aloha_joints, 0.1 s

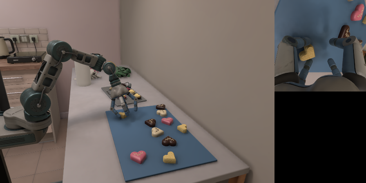R joints 45 -67 25 98 42 43 92, 623 -126 49, 27 -42 -87, -27 -90 35, 78, tips 0 -49 158, 48 0 157, 0 48 157, -49 0 157. Torso joints 578. Base. Camera 394 -1010 517, 29 89 -35, 95 -30 1
[0.787, -1.177, 0.429, 1.712, 0.732, 0.753, 1.604, 0.49, 0.000, -0.049, 0.158, 0.048, 0.000, 0.157, 0.000, 0.048, 0.157, -0.049, 0.000, 0.157, 0.578, 0.000, 0.000, 0.000]

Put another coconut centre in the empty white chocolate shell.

[0.788, -1.173, 0.379, 1.711, 0.732, 0.770, 1.513, 0.49, 0.000, -0.049, 0.157, 0.049, 0.000, 0.157, 0.000, 0.048, 0.157, -0.049, 0.000, 0.157, 0.578, 0.000, 0.000, 0.000]
